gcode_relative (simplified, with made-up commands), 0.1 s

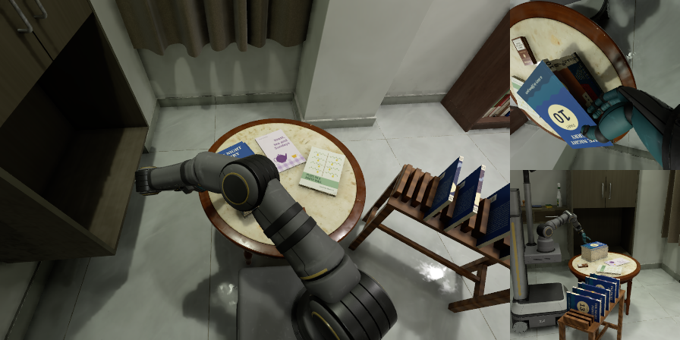R 472 257 606, 62 -78 -7, -4 5 -100, 23, tips 13 21 104, 20 57 106, 5 57 105. Base. Camera 14 156 1232, 60 -3 -80, -5 -100 0

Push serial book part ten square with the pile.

G91 G1 X0.0 Y-1.2 Z0.2 A0.0 B0.0 C0.0 S23.2
